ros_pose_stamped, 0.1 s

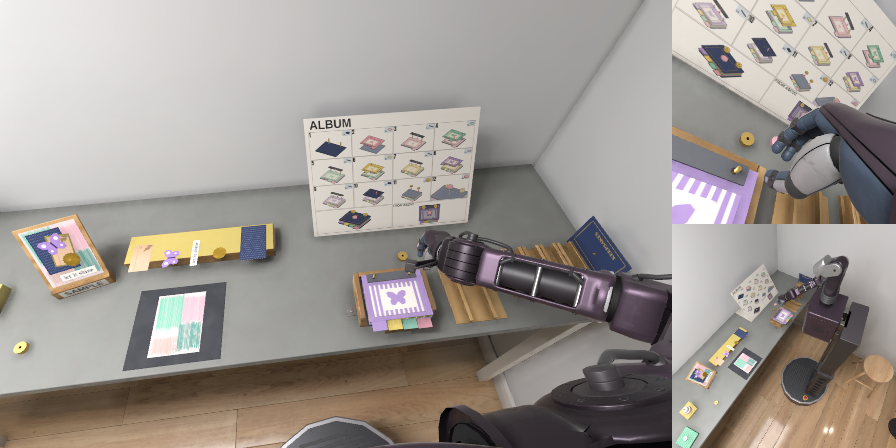R 422 -293 951, 4 4 -100, 94 -33 2, 17, tips 13 25 104, 20 55 105, 6 55 105, -8 34 55, -18 33 50. Base. Camera 121 -21 1575, 57 -14 -81, -24 -97 0
pose: {position: {x: 0.4216, y: -0.2927, z: 0.9515}, orientation: {x: -0.814, y: -0.580, z: -0.027, w: 0.006}}
gripper: {position: 0.0173}
thumb: {thumb_x: 0.0129, thumb_y: 0.0252, thumb_z: 0.1044}
index: {index_x: 0.0199, index_y: 0.0549, index_z: 0.1052}
middle: {middle_x: 0.0055, middle_y: 0.0553, middle_z: 0.1048}
ring: {ring_x: -0.0081, ring_y: 0.0338, ring_z: 0.0551}
little: {little_x: -0.0178, little_y: 0.0331, little_z: 0.0496}
base: {forward: 0.0000, left: 0.0000, turn_left: 0.000}

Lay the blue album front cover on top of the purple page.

pose: {position: {x: 0.4219, y: -0.3524, z: 0.9550}, orientation: {x: -0.863, y: -0.502, z: -0.046, w: 0.009}}
gripper: {position: 0.0183}
thumb: {thumb_x: 0.0129, thumb_y: 0.0243, thumb_z: 0.1043}
index: {index_x: 0.0199, index_y: 0.0552, index_z: 0.1054}
middle: {middle_x: 0.0055, middle_y: 0.0543, middle_z: 0.1048}
ring: {ring_x: -0.0081, ring_y: 0.0338, ring_z: 0.0558}
little: {little_x: -0.0177, little_y: 0.0329, little_z: 0.0503}
